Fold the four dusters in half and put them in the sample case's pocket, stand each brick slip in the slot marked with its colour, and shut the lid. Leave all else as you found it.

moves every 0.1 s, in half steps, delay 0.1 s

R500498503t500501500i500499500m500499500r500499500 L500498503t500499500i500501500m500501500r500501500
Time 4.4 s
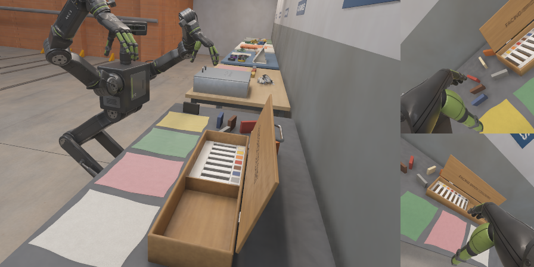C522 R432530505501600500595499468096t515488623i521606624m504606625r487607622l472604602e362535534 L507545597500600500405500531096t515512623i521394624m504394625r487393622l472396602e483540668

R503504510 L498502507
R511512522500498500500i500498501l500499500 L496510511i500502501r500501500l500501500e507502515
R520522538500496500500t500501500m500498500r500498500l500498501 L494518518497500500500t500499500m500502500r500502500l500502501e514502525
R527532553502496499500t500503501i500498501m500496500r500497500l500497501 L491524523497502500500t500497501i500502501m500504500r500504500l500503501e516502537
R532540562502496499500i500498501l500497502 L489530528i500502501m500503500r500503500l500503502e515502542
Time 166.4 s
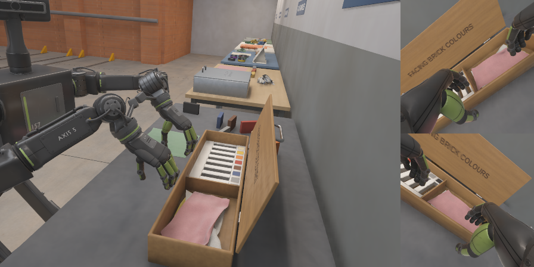C522 R474592414503599511599499487060t515509625i521584626m503585625r487585621l472587609e394573365 L483594455498599490405501530059t515490624i521416625m504416625r487416622l472413609e457560544

R441500548500502500500t500499500i500501500m501501500r500501500l500502500e495506497 L443502544t500502500m500498500r500498500l500499500
R441500545r500501500l500501500e499500498 L443502544500502500500
R441502545500502500500t500499500i500502500m500502500r500501500 L443504544500504500500i500499500l500499500
R440506547499502498500m500501500 L443506544
R441504548500502497500 L443504541500502500500
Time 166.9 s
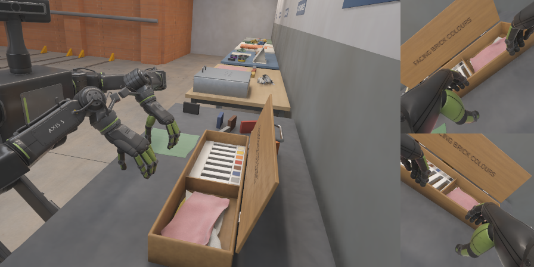C522 R460594425503599510599498485062t515508625i522585626m504586625r487586621l472588609e393574364 L470595466497599490405501532063t515492625i521415625m504414625r487414622l472411609e455561554

R446508541499502498500 L449508539502504499500e486498533
R453506535499502498500 L455508534e488498532
R465504527500502497500 L466508524500502500500e490498525
R474506519 L476506518e492500518
R485502510 L488500508e497500508
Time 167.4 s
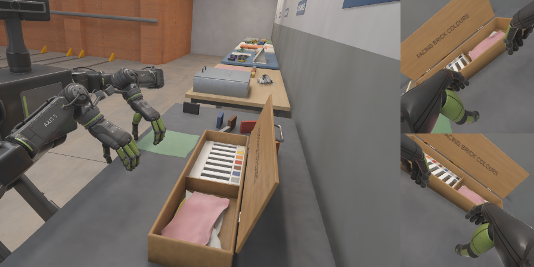C522 R447596435507599510598495483064t515508625i522586626m504586625r487586621l472588609e395575366 L457597475498599490406502534063t515492625i521414625m504414625r487414622l472411609e451562563

L494498502500500500500
hold
hold
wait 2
L499498498
L497498497
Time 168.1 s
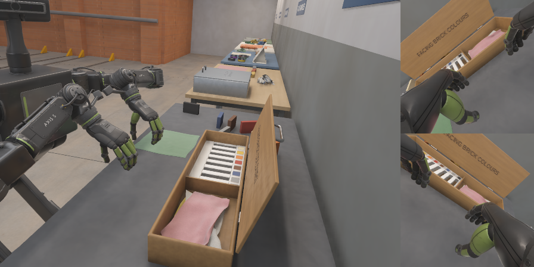C522 R445596436506599510598495483064t515508625i522586626m504586625r487586621l472588609e396575366 L456597476498599489406502534063t515492625i521414625m504414625r487414622l472411609e451561564

hold
hold
hold
B500502500
B499509500
B498518500
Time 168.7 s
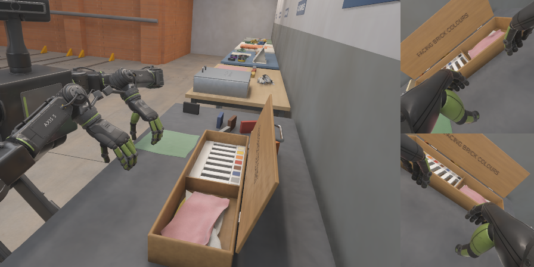C522 R446596437506599510598495483064t515508625i522586626m504586625r487586621l472588609e396575368 L456597476498599490406502534063t515492625i521414625m504414625r487414622l472411609e451561565

B496528500
B495537500
B495545500
B494552500
B493557500
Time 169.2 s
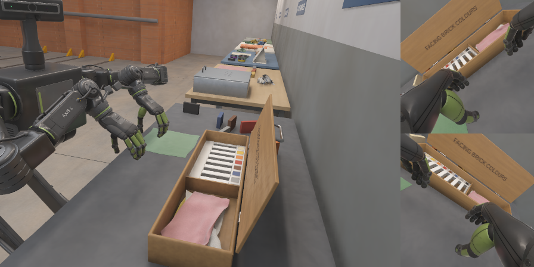C522 R449596455506599510598495483064t515508625i522586626m504586625r487586621l472588609e399575382 L460597495498599489406502534063t515492625i521414625m504414625r487414622l472411609e454562580

B492561500
B492564500
B492566500
B492566500
B492564500
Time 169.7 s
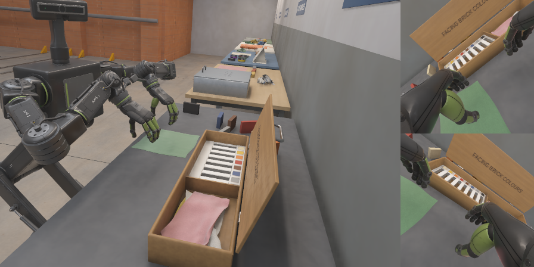C522 R457596492506599510598495483064t515508625i522586626m504586625r487586621l472588609e407575422 L468597531498599489406502534063t515492625i521414625m504414625r487414622l472411609e463561619

B493561500
B494556500
B494550500
B494543500
B496536500
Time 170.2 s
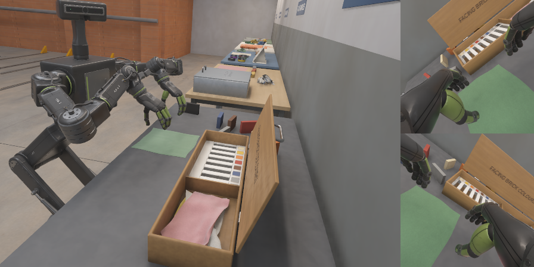C522 R463596520506599509598495483064t515508625i522586626m504586625r487586621l472588609e413575450 L474597560498599489406502534063t515492625i521414625m504414625r487414622l472411609e469561647

B497527500
B498517500
B499507500
hold
hold
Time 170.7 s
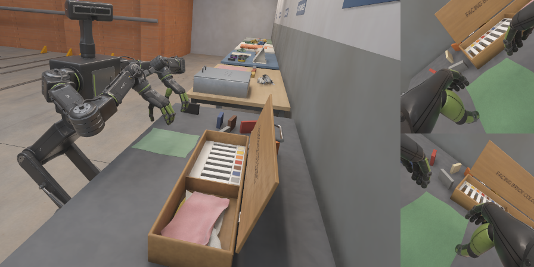C522 R465596528506599510598495483064t515508625i522586626m504586625r487586621l472588609e415575458 L475597568498599489406502534063t515492625i521414625m504414625r487414622l472411609e471561655

hold
hold
hold
hold
hold
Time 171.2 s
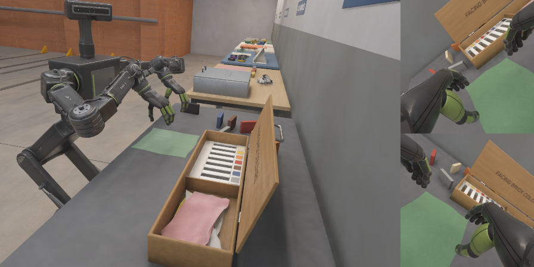C522 R465596528506599510598495483064t515508625i522586626m504586625r487586621l472588609e415575458 L475597568498599489406502534063t515492625i521414625m504414625r487414622l472411609e470561655

R497508500 L499508498
R497518500 L497518500
R499530498 L497530500
R499536498 L497538500
R496544498 L499544498
